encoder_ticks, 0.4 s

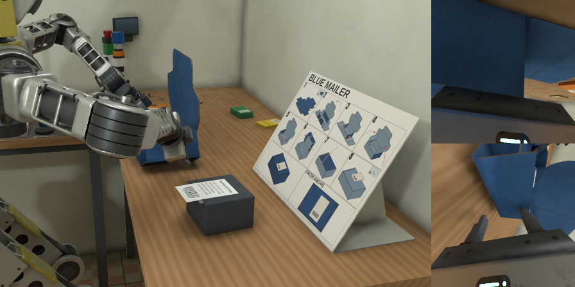R joints 89 72 -109 129 -126 22 -82, 433 -145 75, 54 61 -58, 10 63 77, 70. L joints 100 47 -122 122 -140 56 -93, 479 163 26, 61 -9 -79, 15 99 0, 2. Torso joints 311. Base. Camera -49 -1215 527, 44 82 -35, 88 -47 2
3056,2864,809,3513,610,2299,1112,70,3187,2582,658,3434,454,2686,994,2,311,0,0,2048

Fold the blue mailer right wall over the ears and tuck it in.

2960,2861,871,3521,426,2295,1259,70,3181,2582,656,3431,449,2682,997,0,311,0,0,2048
